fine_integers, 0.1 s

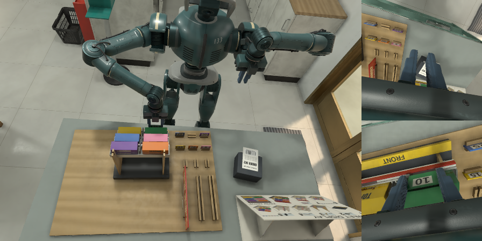R 392 -193 118, 9 1 -100, -7 100 0, 49. L 300 169 385, -1 -1 -100, -8 100 -1, 16. Base. Camera 984 -133 1086, -54 5 -84, -3 100 9
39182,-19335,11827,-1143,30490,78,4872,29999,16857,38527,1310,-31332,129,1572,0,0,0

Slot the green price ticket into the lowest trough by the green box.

39182,-19335,11727,-1137,30489,87,3872,29999,16841,38529,1308,-31331,127,1572,1,0,1
